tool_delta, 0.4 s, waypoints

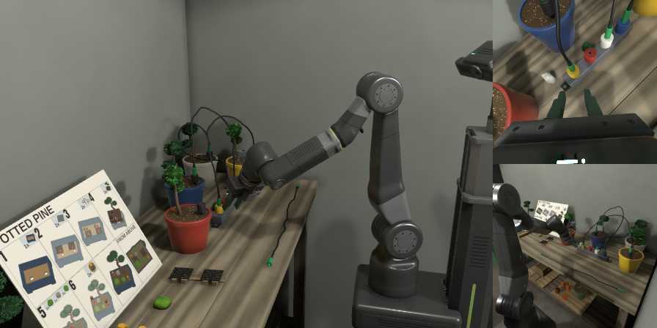R -53 617 1443, -42 82 40, 80 12 58, 35. Base. Camera 692, 0 32 95, 100 1 0

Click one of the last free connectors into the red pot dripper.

R434492456499463538505 B500500500
